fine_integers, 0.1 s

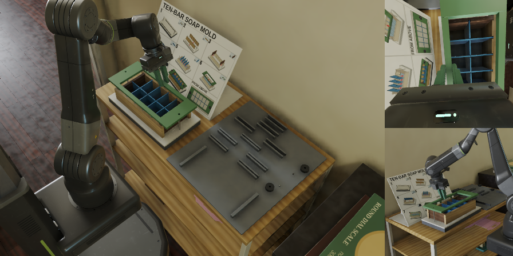R 479 126 844, 1 -30 -96, -100 -6 0, 16. Base. Camera -101 -710 1824, 41 47 -78, 75 -66 0
47948,12628,84374,21186,-20026,3174,1560,0,0,0

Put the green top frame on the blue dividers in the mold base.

47906,12546,84294,21031,-20034,3148,21,2,0,0
